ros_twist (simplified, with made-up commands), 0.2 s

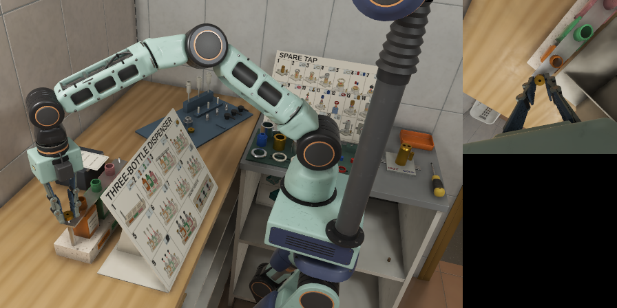R 557 304 1006, 0 0 -100, -50 -87 0, 23. Base. Camera -11 902 1722, 23 -79 -57, -95 -32 7

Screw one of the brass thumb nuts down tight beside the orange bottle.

twist: {linear: {x: 0.000, y: 0.000, z: -0.021}, angular: {x: 0.00, y: 0.00, z: 0.00}}
gripper: {position: 0.014}
cmd_vel: {linear: {x: 0.000, y: 0.000}, angular: {z: 0.00}}
